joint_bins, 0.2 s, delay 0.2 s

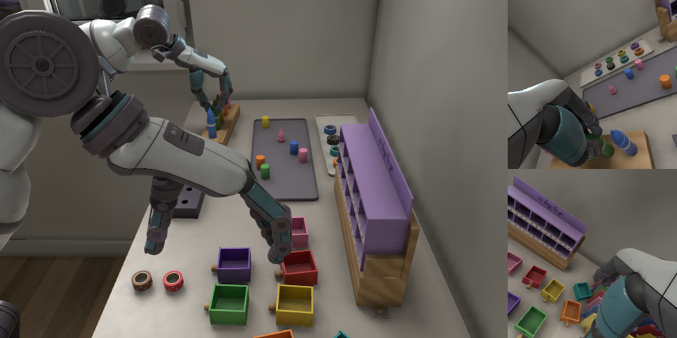R joints 36 23 -25 110 18 -93 30, 683 -154 228, 0 0 -100, 100 0 0, 119, tips 21 -14 152, 30 130 154, 6 130 155. L joints 9 31 10 106 20 -73 14, 599 504 107, 3 5 -100, -96 -27 -5, 6, tips 21 -44 153, 33 -69 154, 9 -72 155. Torso joints 568. Base. Camera 752 -498 554, -4 83 -55, 100 2 -4

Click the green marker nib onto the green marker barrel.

128 128 128 128 128 128 128 255 128 128 128 128 128 128 128 128 128 128 128 128 127 127 130 128 0 130 127 127 128 128 128 128 128 128 128 128 128 128
